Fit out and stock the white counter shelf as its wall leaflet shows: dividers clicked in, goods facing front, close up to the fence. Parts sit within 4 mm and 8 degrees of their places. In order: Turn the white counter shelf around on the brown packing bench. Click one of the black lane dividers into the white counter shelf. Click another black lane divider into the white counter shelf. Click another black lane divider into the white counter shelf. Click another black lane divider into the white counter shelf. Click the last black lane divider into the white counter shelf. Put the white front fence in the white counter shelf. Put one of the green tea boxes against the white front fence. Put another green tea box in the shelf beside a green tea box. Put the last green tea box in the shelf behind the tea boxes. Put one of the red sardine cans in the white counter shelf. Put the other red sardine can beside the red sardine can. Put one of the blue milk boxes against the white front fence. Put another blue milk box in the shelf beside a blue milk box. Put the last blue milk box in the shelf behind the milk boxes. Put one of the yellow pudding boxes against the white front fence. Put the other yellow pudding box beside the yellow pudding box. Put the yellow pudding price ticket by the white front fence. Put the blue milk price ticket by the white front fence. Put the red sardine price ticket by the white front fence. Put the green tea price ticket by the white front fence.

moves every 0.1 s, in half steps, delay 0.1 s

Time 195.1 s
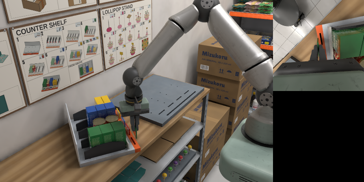C527 R492656469500600500404500473004e560541492

hold
hold
hold
R500506498
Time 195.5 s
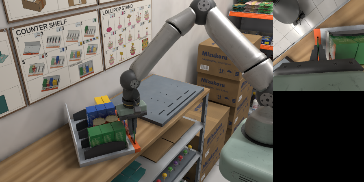C527 R491657467500600499406500465004e558543493

R502510498
R502514500
R500514500
R500516500
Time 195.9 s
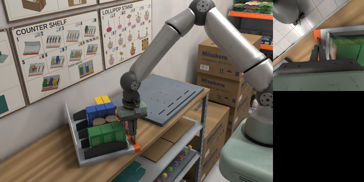C527 R491659467500600499406500465004e557544493

R500516500
R500516500
R500512500
R500506500
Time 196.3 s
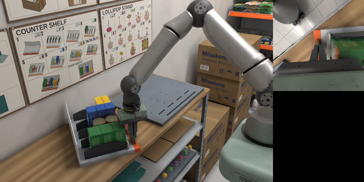C527 R491662467500600499406500465004e555545493

R500502500
hold
hold
R500502500500500500510
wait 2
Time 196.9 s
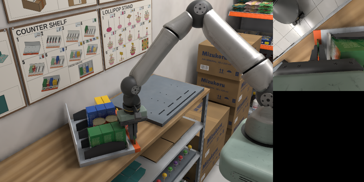C527 R491663467500600500406500465005e555545493

hold
R500490500
R500470500
R502456500
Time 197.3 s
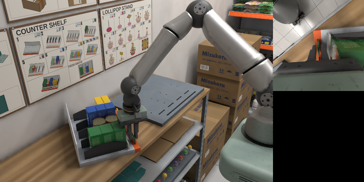C527 R491663467500600500406500465014e555545493

R504450502
R508440504
R514422505
R524414507e556456495
